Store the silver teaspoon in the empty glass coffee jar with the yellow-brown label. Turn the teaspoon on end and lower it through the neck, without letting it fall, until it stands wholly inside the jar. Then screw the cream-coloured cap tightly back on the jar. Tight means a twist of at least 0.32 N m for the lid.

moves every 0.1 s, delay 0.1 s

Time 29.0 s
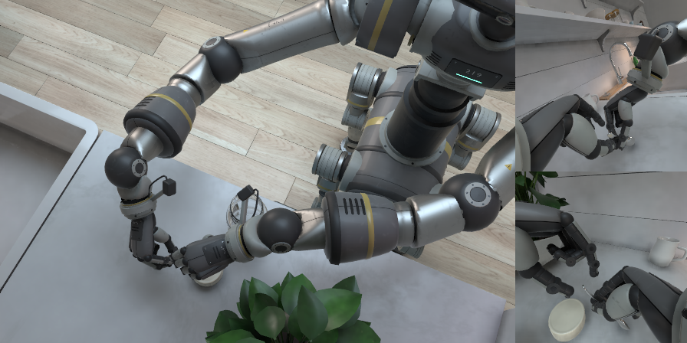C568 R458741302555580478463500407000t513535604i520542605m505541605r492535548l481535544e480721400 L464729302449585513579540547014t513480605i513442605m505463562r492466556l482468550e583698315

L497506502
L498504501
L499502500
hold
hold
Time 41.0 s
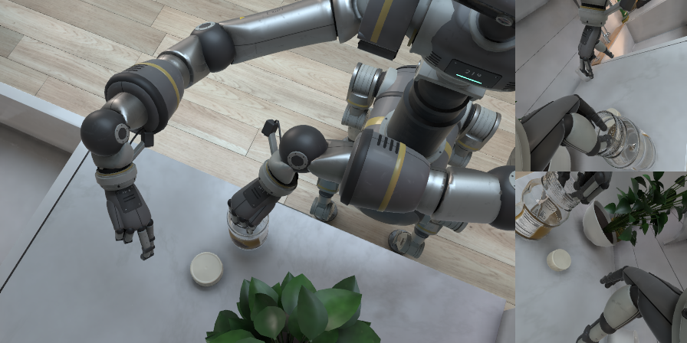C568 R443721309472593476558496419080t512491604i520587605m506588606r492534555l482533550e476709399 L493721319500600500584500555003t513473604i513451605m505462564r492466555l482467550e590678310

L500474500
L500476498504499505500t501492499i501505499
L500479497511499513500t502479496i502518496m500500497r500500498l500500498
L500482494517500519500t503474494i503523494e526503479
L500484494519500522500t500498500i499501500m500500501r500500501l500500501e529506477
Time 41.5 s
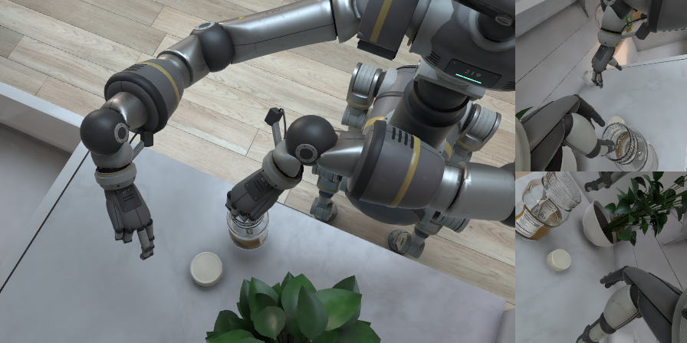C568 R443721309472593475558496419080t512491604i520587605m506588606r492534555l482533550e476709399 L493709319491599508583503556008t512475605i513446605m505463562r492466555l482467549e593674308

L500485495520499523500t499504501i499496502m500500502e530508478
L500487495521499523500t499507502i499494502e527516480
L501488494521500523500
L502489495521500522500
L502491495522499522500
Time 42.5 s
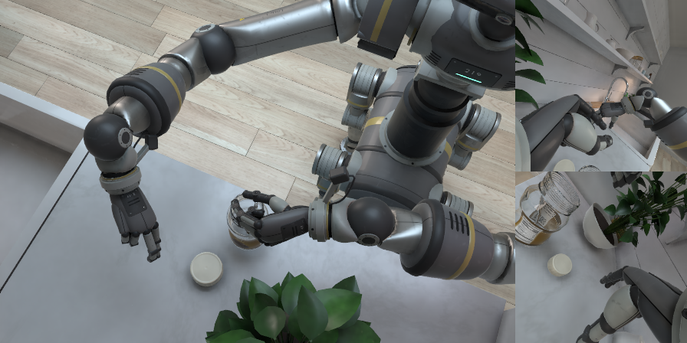C568 R448723308477595480558497419080t512491604i520587605m506588606r492534555l482533550e476710397 L492696316432539562572518567004t512473605i513449605m505463562r492466555l482467550e615700293

hold
L500501499500500500500
R502502497 L501501498
hold
L500500499e499506501
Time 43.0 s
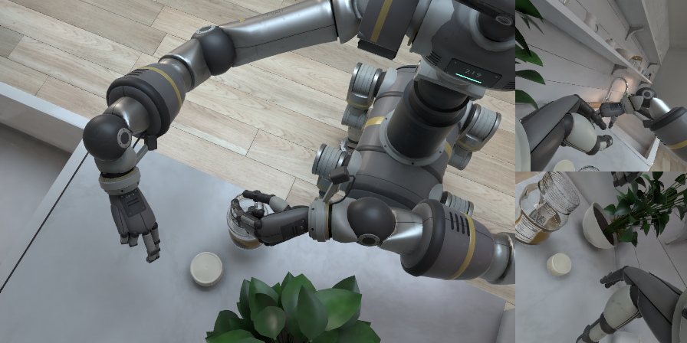C568 R445722309475594477558496419080t512491604i520587605m506588606r492534555l482533550e476710398 L492696316432539562572518567004t512473605i513449605m505463562r492466555l482467550e615700293

Le496520504
Le493532508
Le490535512
Le489534515
Le487533517
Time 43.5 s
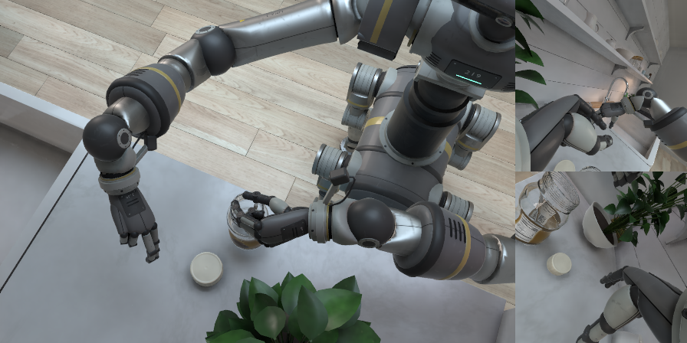C568 R445722308475594477558496419080t512491604i520587605m506588606r492534555l482533550e476710398 L492696315432539562572518567004t512473605i513449605m505463562r492466555l482467550e612712296

Le485532520
Le484531522
Le483527524
Le488518517
hold
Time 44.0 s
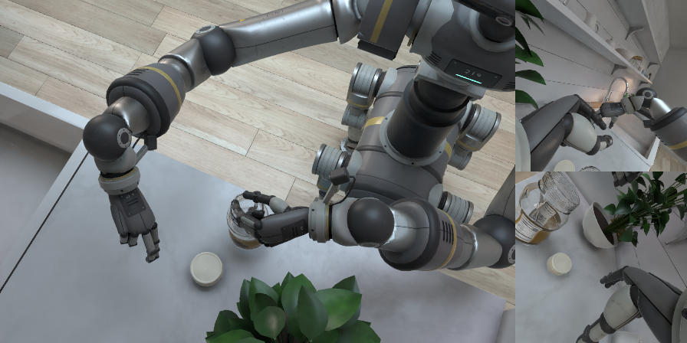C568 R445722308475594477558496419080t512491604i520587605m506588606r492534555l482533550e476710398 L492696316432539562572518567004t512473605i513449605m505463562r492466555l482467550e604728307

R500500500
L500500500
hold
R502501499 L502502499501499500500
R515506494504500496500 L511512495502497499500e516506494
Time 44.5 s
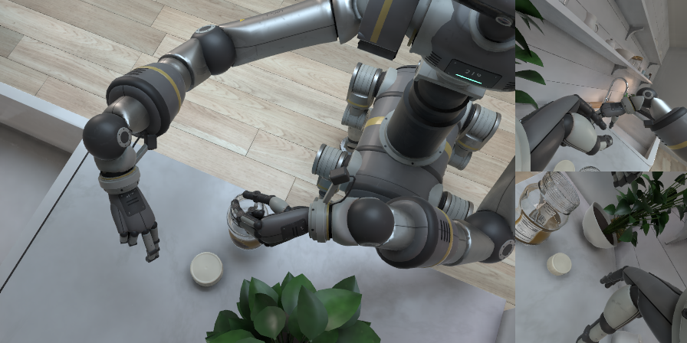C568 R445722309475594477558496419080t512491604i520587605m506588606r492534555l482533550e476710398 L492696316432539562572518567004t512473605i513449605m505463562r492466555l482467550e603730309

R529512489509500491500 L521523492504494499500e532509487
R536514485511500489500 L526529490505493498500e536513489
R536514485510500489500 L524532492505493498500e531520498
R533515488509500489500 L519533494505493498500
R530518489508499491500 L517535495505493498500
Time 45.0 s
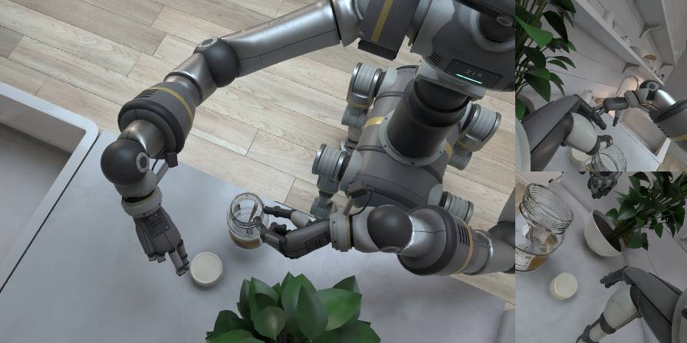C568 R460727303489599491558499418080t512491604i520587605m506588606r492534555l482533550e478712391 L502707312427537558565511575004t512473605i513449605m505463562r492466555l482467550e617736305

R524523491506500494500 L514536496505494498500
R517526494503500496500 L511537497505494498500
R510525498501500498500 L508532498504495498500
R506520499 L506525499503496499500
R503513499 L503515499502497500500
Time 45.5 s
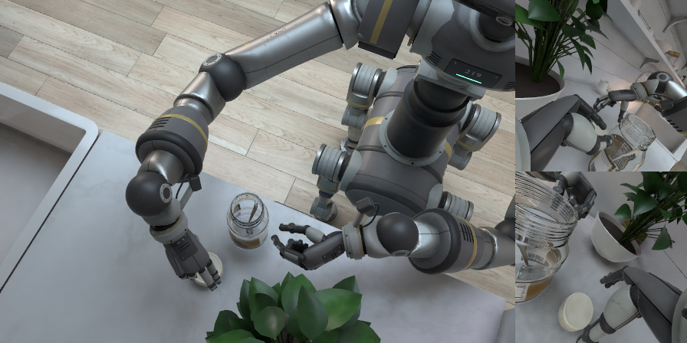C568 R472740299500600500558500419080t512491604i520587605m506588606r492534555l482533550e481717387 L509726309422535552556502583004t512473605i513449605m505463562r492466555l482467550e626749311

R502506500 L501507500
R500502500 L500502500
L500501500500500499500
R500500500 L500501500
hold
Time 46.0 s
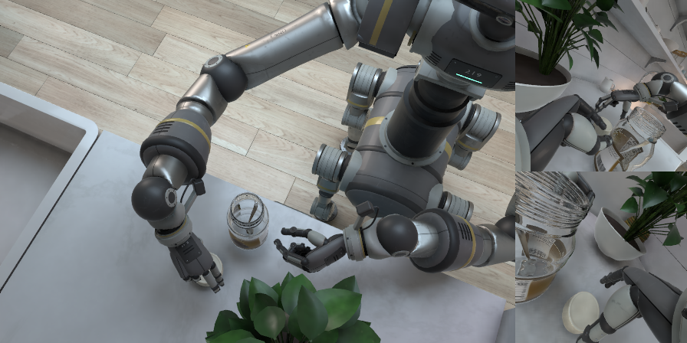C568 R472743299500600500558500418080t512491604i520587605m506588606r492534555l482533550e481719388 L510730309421534550554500584004t512473605i513449605m505463562r492466555l482467550e628751314

Li500499500
Lt500507501i499490501m500499503r500500501
Lt499525501i498470499m499490520r500501510l501502504
Lt499543495i501455492m498461534r498480535l499494525
Lt500547486i502456485m498435525r495444538l495465537
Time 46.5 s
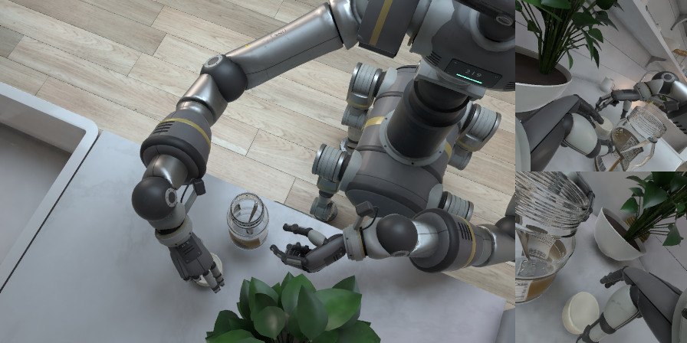C568 R473743299500600500558500419080t512491604i520587605m506588606r492534555l482533550e481719388 L510731309421534550554500584032t512488606i512428606m504458577r492467563l482469554e628751314

Li504474488m499438505r497430520l491433518
Lt500518488i504489494m501463493r501449499l493436493
Lt501507494i503494496r502478493l496463482
Lr501489494l500488489
R500501500t500502500i500499500m500499499 Lt501498501i501503502m500502502r500498500l503502503
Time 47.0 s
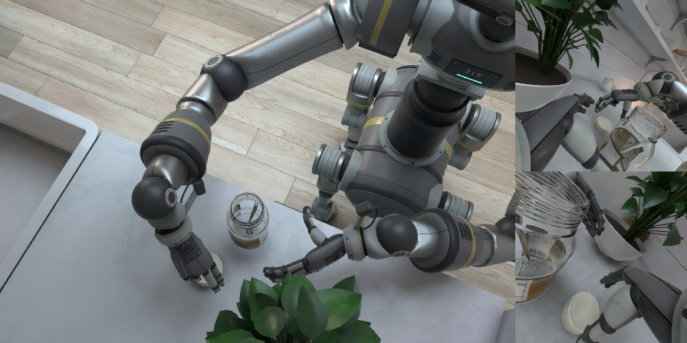C568 R473743299500600500558500419080t512491604i520587605m506588606r492534555l482533550e481719388 L510730309421534550554500584080t512531590i517392591m504390591r490396592l473397572e628751314

R500508500t500504501m500500499 Lt500494505i500507506m500506505r500503503
R500516500t500501501i500499500m500498500 Lt500491507i500510508m500509507r500504504
R501520500 Lt500491507i500505504m500506504r500504503l501504504
R501520499e501504502 Lt500498502i500504503m500506504r500505503
R500517499 Lt500501499r500504503
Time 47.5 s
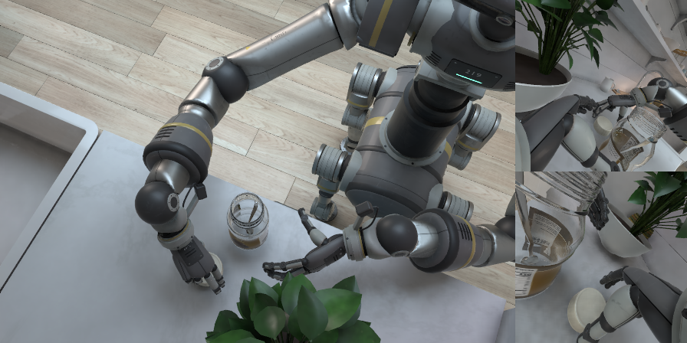C568 R473750299500600500558500419080t513493604i519586605m505586605r492534555l482533550e482721388 L510731309421534550554500584080t513521598i517400598m504398598r490397594l476402578e628751314

R500513500 Lt500500499
R500508501 Lt500497501r500501501
R500503500 Li500503501m500502501
Lt501499501i500501500m499500500
hold
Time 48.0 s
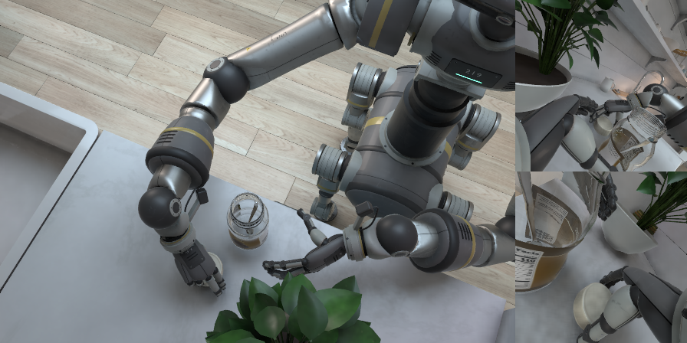C568 R473755299500600500558500419080t513493604i519586605m505586605r492534555l482533550e482723389 L510731309421534550554500584080t513520598i517403600m504402600r490401597l477403579e628751314

Lt499500500m500499500
Lt499500500
R500500500t500503500i500498500m500499500
Rt500506500i500494500m500495500
hold
Rt500505500i501495500m500495500
Rt500505500i501495500m500495500
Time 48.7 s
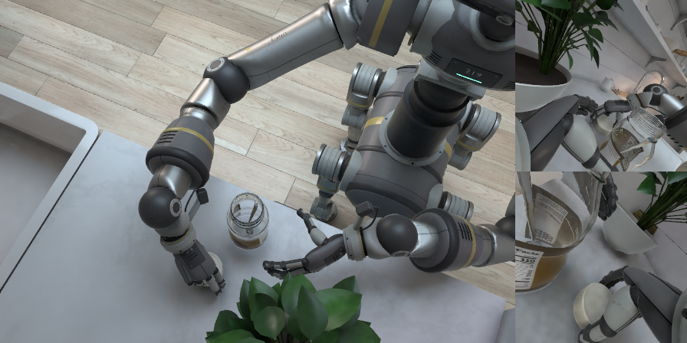C568 R473755299500600500558500419070t513498604i519580605m505582605r492534555l482533550e482723389 L510731309421534550554500584080t513520598i517402599m503401600r490401597l477403579e628751314

Rt500506500i500495500m500495500
Rt500506500i500495500m500495500
Rt500501500i499500500m500495500
Rt500507501i500497501m500498500
Rt501521499i499490500m500492499r500500498l500500499
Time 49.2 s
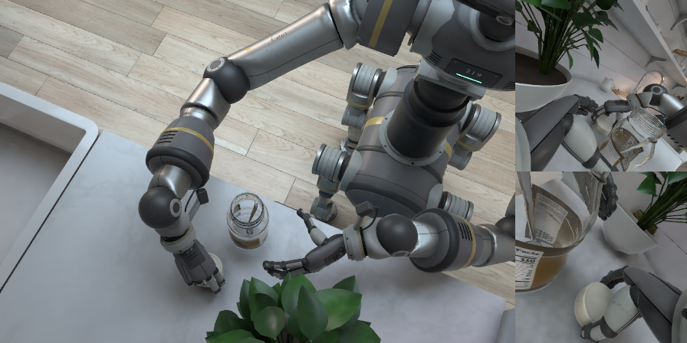C568 R473755299500600500558500419061t513502604i520576605m505576605r492534555l482533550e482723389 L510731309421534550554500584080t513520598i517402599m503401600r490401597l477403579e628751314

Rt502534495i499483499m500486498l501500498
Rt502537493i499481499m500483497r500500497
Ri499480498m500482496l501500498
Rr500500498l500500498
Rt503536492r500500498l500500498
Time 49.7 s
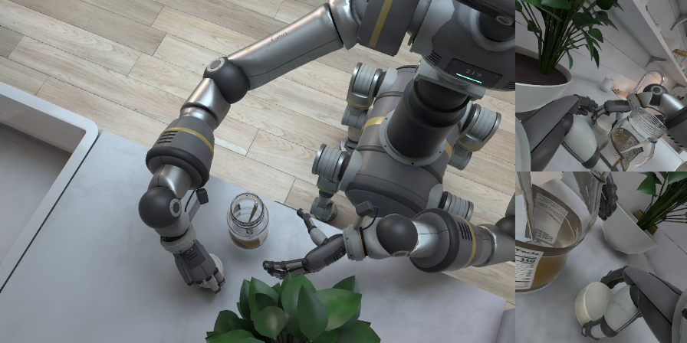C568 R473755299500600500558500419057t512505605i521575605m506575605r492534552l483533547e482723389 L510731309421534550554500584080t513520598i517402599m503401600r490401597l477403579e628751314

Rm499483497r500500498l500500498
hold
R500498500r499500498l500501498
R500487500
R500473500
R501461501501499500500i497481498r500501499l500501499
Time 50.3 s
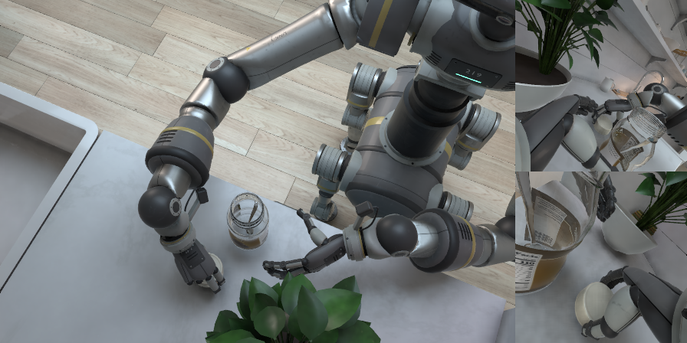C568 R473753299500600500558500418057t512505605i521574605m505575605r492533549l482534544e482722389 L510731309421534550554500584080t513520598i517402599m503401600r490401597l477403579e628751314

R502456502501498500500
R502453502500497500500
R503451502500497500500
R503449502500497500500r500501499
R503451503 L498501501
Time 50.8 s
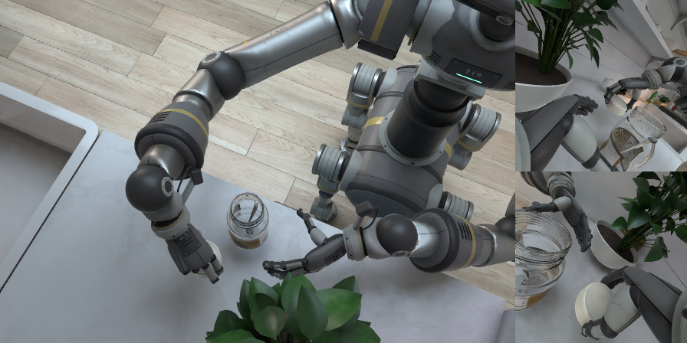C568 R474729300500600500561500421057t512505605i520575605m505575605r492534548l482535543e480713385 L510731309421534550554500584080t513520598i517402599m503401600r490401597l477403579e628751314

R506457506501498499500 L488505508
R511465510501497499500 L477510516
R518477517500498500500e494494512 L474511517
R524488523500499500500e492501523 L477509515
R528495527500498500500 L480508513
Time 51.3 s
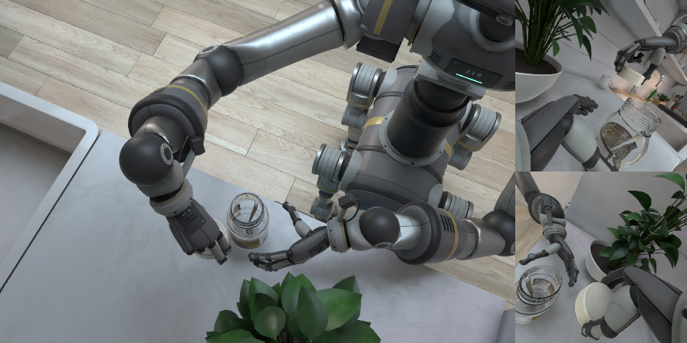C568 R479708305500600500564500423057t513505605i520575605m505575605r492535547l482535543e479705384 L502734314421534551554500584080t513520598i517402599m503401600r490401597l477403579e621752318

R528497527 L481508512
R524499524500499500500 L484508510
R519499519 L487506508e492495500
R512499511501499499500 L492503505e497493494
R505500505 L497501502e500494493
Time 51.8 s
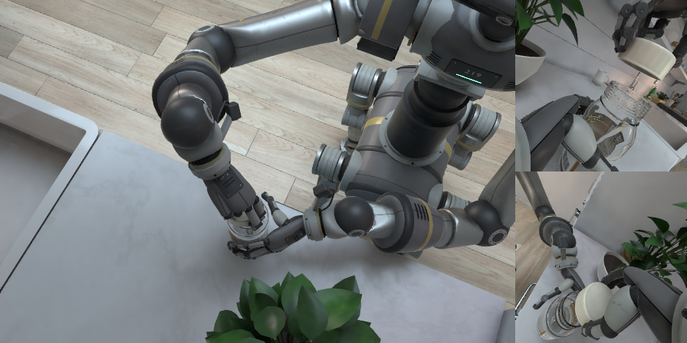C568 R492706318499600500566501425057t513505605i520575605m505575605r492535547l482535543e476707397 L492738321421534551554500584080t513520598i517402599m503401600r490401597l477403579e614752322

R501501501
hold
R501499500
hold
Lt500499501i500502501m500503501r500502501l500502501
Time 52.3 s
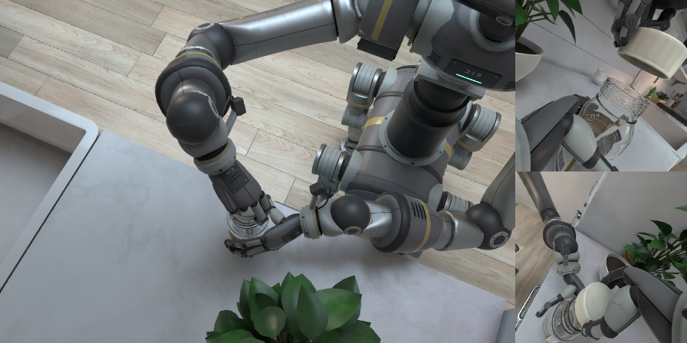C568 R494706319500600501566501425057t513505605i520575605m505575605r492535547l482535543e476707398 L492738321421534551554500584080t513520598i517402599m503401600r490401597l477403579e613751320

Lt500495502i500506503m500506503r500505503l500505504
Lt500495502r500505503
Lt500497502i500504503m500505503r500505503l500505504
Lt500499501i500503502m500505502r500505503l500504503
Lt500499501i500499499m500505502r500505502l500505504
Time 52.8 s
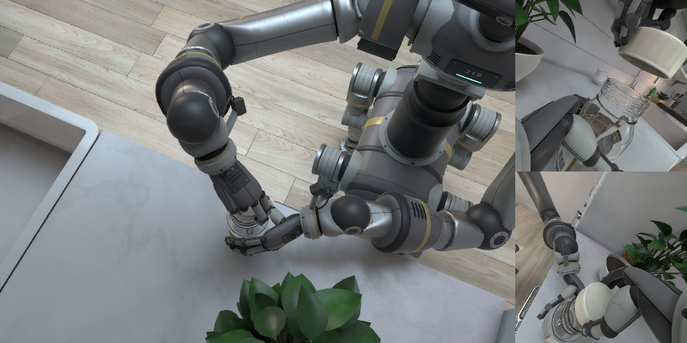C568 R494706319500600501566501425057t513505605i520575605m505575605r492535547l482535543e476707398 L492738321421534550554500584080t512515600i517407602m503407603r490406600l477409583e613751320

Lt500496502m500504501r500505501l500505503
Lt500495503m500504501r500505500
Lt500495502m500505500r500505500l500501501
Lt501500500i500499500m500505500r500505500
Lm500504500r500506500l500502501
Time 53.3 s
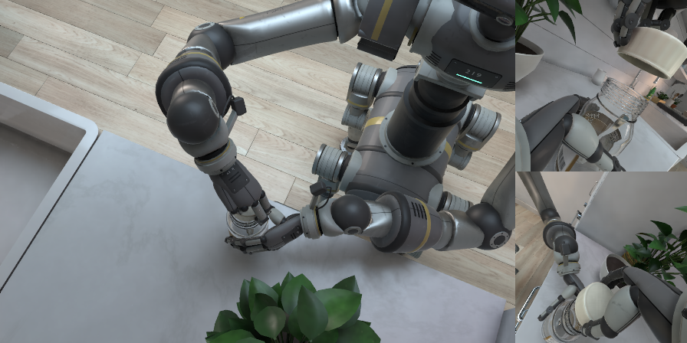C568 R494706319500600501566501425057t513505605i520575605m505575605r492535547l482535543e476707398 L492738321421534551554500584080t512512603i517406601m503415605r490414602l477415587e613751320

Lm500505500r500506500l500504502
Lm500505500r500506500l500504502
Lt499496502i500502501m500499500r500498500l500499500
Lt500480505i500508503m500502500l500498499
Rt502536492m501483497r500501500 Lt500467505i500515504m500506500
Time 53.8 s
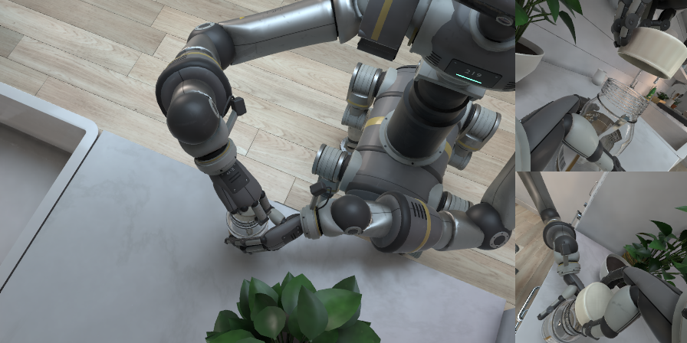C568 R494706319500600501566501425057t513505605i520575605m505575605r492535547l482535543e476707398 L492738321421534550554500584080t513514602i517405601m504419605r490420602l477419589e614751320

Lt501462502i500519504m500511499r500502501
Li500517503m500513499r500504501
Li500515503m500514499r500505501
Lm500514499
hold
R499502500
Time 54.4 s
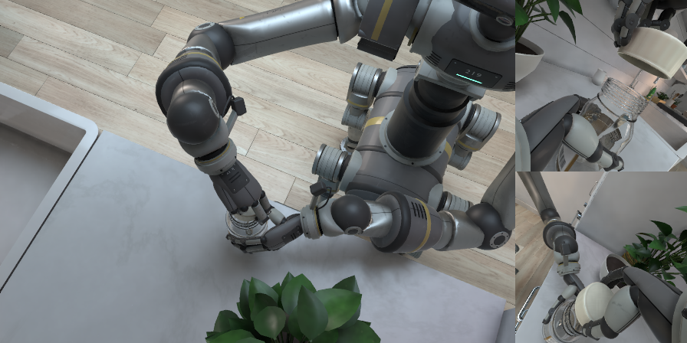C568 R494706319500600501566501425057t512505604i520575605m505575605r492536547l482535543e476707398 L492738321421534550554500584072t513501605i517414603m503419605r490419602l477418589e614751320

R498509500499500500500
R496516500
R496518501
R498515500
R499512500
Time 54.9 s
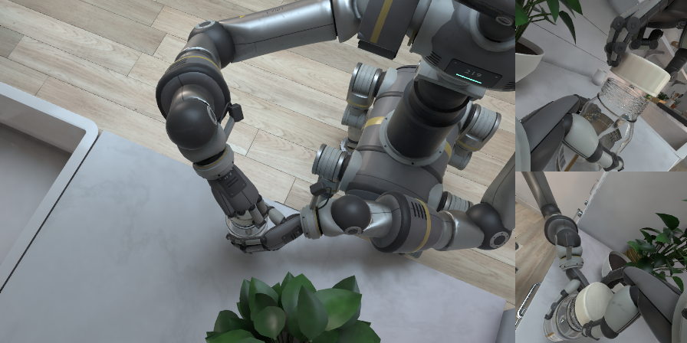C568 R493712319500600500566500425057t512505604i520575605m505575605r492536547l482535543e476709400 L492738321421534550554500584072t513501605i517414603m503419605r490419603l477418589e614751320

R499510500
R499510500
R500510500
R500508500 Lt501472501i500513503r500505500
R500506500
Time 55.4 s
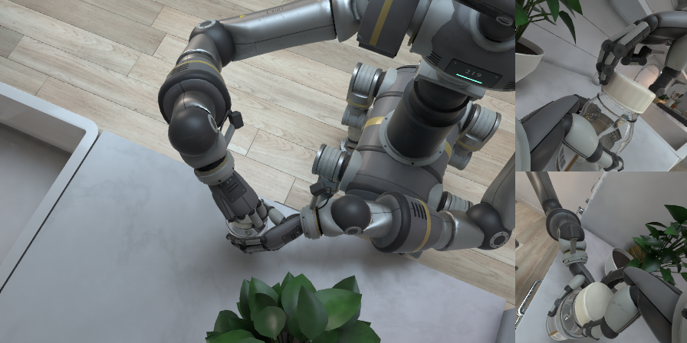C568 R493718319500600500566500425057t512505604i520575605m505575605r492536547l482535543e476711403 L492738321421534550554500584072t513501605i517414603m503419605r490419602l477418589e614751320

R500504500
Lm500514500r499502500
hold
hold
R500502500500522501500
R500502499500543501500
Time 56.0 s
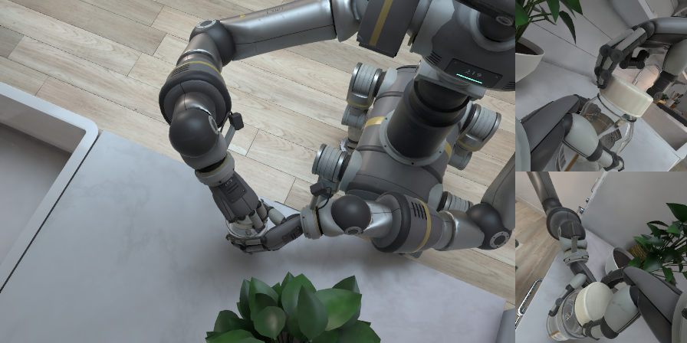C568 R493719319500600500563500423057t512505604i520575605m506575605r492536547l482535543e476712403 L492738321421534551554500584073t513501605i517413603m503419606r489418602l477418589e614751320

R500502500500551500500 L499501501500500500500
R499502499500552500500 Lt500473501m501515499r500504501
R500502499499553500500 L499501500
R500502500499553500500
R499502499500553500500 Li500513503m500515499r500505501
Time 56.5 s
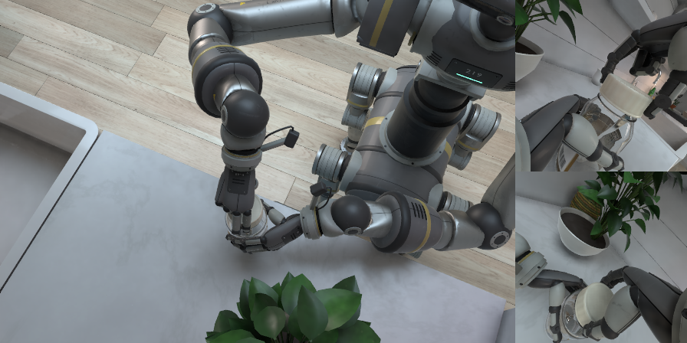C568 R493719319500600500474500403057t511504604i520574605m506575605r492536547l482535543e475709411 L492738321421534551554500584073t513502605i517413603m504419606r489418603l477418589e613751320

R499502499500551500500t505536493m499483498e504505464
R500502499500543501500e503497469
R499502500500534501500e502489477
R499502500500529500500e500481482
R500502499500527500500e498467486
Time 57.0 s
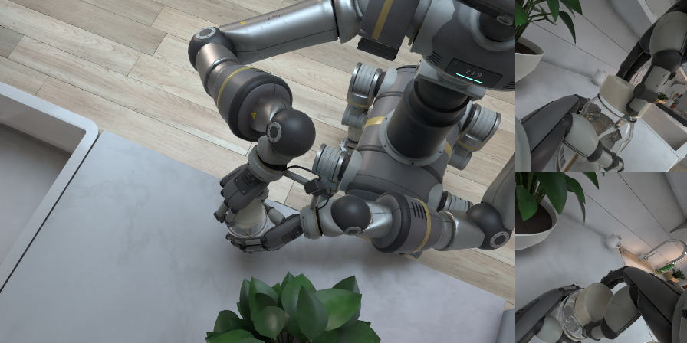C568 R493719319500600499414500450057t511504604i520574605m505575605r492536547l482535543e477708396 L492738321421534551554500584073t513502605i517413603m503419606r490419603l477418589e614751320

R500502498500528500500t505537493e498454488
R499502500500529500500e501450489 L499500500
R499502500500529500500e505453487
R499502500501533500500e509453483 Lt502474501i499513503
R499502500501541500500e515452476
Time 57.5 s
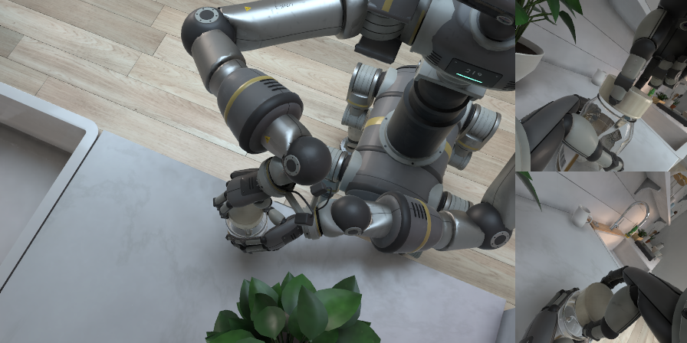C568 R493719319500600499400500500057t511504604i520574605m505575605r492536547l482535543e477686389 L492738321421534551554500584073t512502605i517413603m503419606r490419603l477418589e614751320

R499502499500548500500e519456473
R499502500500552500500e521465473
R499501500500543500500e517477479
R500501500501522500500
Rt506537492
